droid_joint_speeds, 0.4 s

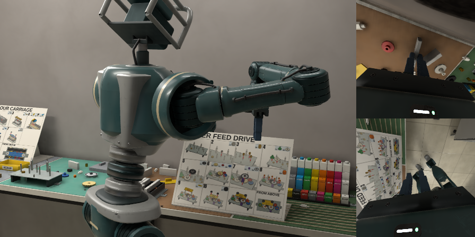R joints 104 41 -91 117 104 -93 -69, 377 -129 1115, -2 0 -100, -56 -83 1, 19. L joints 74 38 -104 41 107 -60 43, 587 390 840, 9 -11 -99, 68 -72 14, 9. Torso joints 467. Base. Camera -595 -1201 1408, 52 84 -17, 85 -53 1

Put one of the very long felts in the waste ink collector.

[0.00, 0.00, 0.00, 0.00, 0.00, 0.00, 0.00, 0.83, 0.05, 0.05, -0.01, 0.10, -0.03, -0.02, 0.05, 1.00, 0.000, 0.000, 0.000, 0.000]
